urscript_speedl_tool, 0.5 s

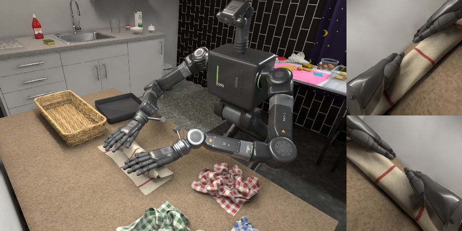R -179 606 734, -24 88 -41, -46 -47 -75, 28, tips 55 104 75, 27 141 100, 4 153 102, -17 145 98, -40 123 85. L -75 608 617, -44 88 -19, 80 48 37, 30, tips 55 -103 75, 27 -143 96, 4 -153 102, -18 -145 98, -40 -123 85. Base. Camera 603, 2 50 87, 100 -4 0

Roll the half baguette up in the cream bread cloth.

speedl(in_tool([-0.011, 0.031, 0.012, 0.00, 0.00, 0.00]), a=5) # right
rq_move(174) # right
set_thumb([0.004, -0.002, -0.002]) # right
set_index([0.000, 0.000, 0.000]) # right
set_middle([0.000, 0.000, 0.000]) # right
set_ring([0.000, 0.000, 0.000]) # right
set_little([0.000, 0.000, 0.000]) # right
speedl(in_tool([-0.010, -0.030, 0.012, 0.00, 0.00, 0.00]), a=5) # left
rq_move(175) # left
set_thumb([-0.002, 0.000, -0.002]) # left
set_index([0.000, 0.000, 0.000]) # left
set_middle([0.000, 0.000, 0.000]) # left
set_ring([0.000, 0.000, 0.000]) # left
set_little([0.000, 0.000, 0.000]) # left
set_base([0.000, 0.000, 0.000])
